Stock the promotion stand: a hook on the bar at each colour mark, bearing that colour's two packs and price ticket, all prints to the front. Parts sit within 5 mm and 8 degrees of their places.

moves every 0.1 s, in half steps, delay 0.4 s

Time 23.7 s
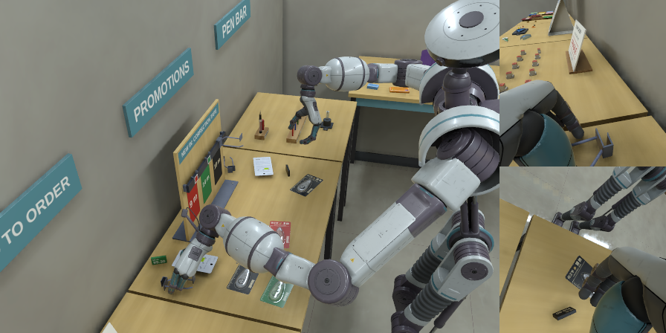C534 R540753681443582504560545434064t521516653i530600655m506600654e659705717 L424790513454588508520502598031t522478654i522407655m509446593e545744463

Li500505500
L500504497t499496499i500503499
Lt499493498i500506498m500500497
Lt499491498m500501496
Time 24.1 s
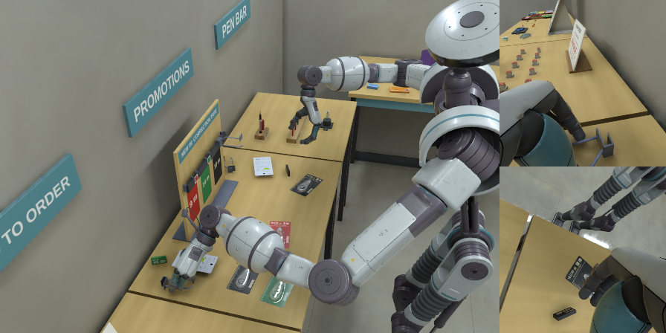C534 R541753681444582504560545434064t521516653i530600655m506600654e659705717 L424790513454588509520501598026t522475654i523412655m509446593e545744463

Li501506499m500500496
Lm500500496
L500484500499500501500m500500496e496490493
L501456501501502504500m500500496e495484482
L507424510510504507500e501484470
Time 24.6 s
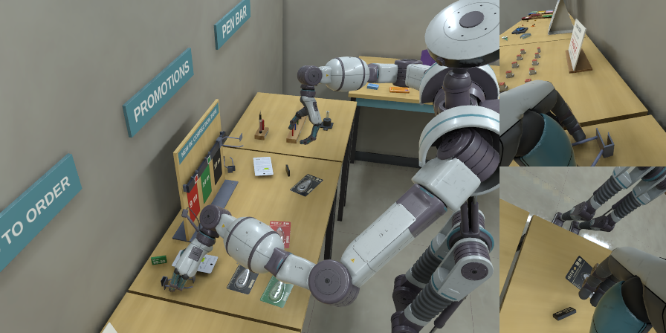C534 R541753681444582504560545434064t521516653i530600655m506600654e659705717 L424790513454588509520501598024t522475653i522414654m509446590e545745463

L519410521520506508500t501492499i501507499m500500496e509488462
L532404533530508509500e515494462
L540402547537508508500m500500496e519498466
L546410559540510505500e518504476
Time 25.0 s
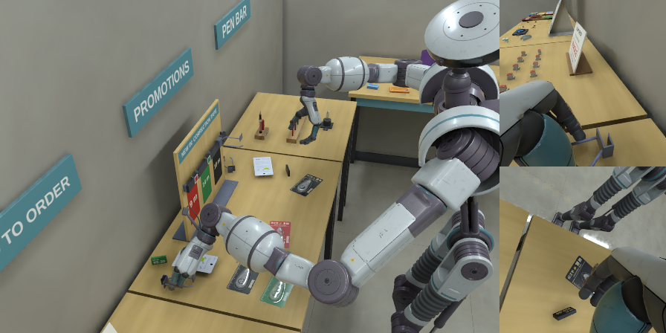C534 R540753681444582504560545434064t521516653i530600655m506600654e659705717 L424786513452587509521501598023t521474653i523414655m509446585e544743461

L549418567542510502500t501493499m500499498e515512487
L554426574542510499500e516518498
L554428580542510499500e514520508
L554434585544512498500e512522517
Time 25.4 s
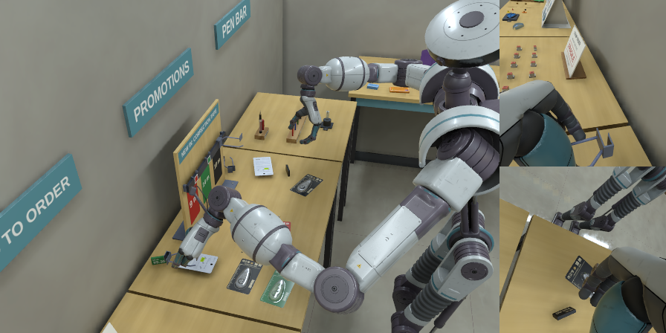C534 R540753681443582504560545434064t521516653i530600655m506600654e659705717 L430766520448581528526484595023t521473653i523413655m509446581e547741453

L555444590545512494500e510528527
L554448591545512491500e508532538
L551448594544512489500e508532547
L551456597545512485500e505532555
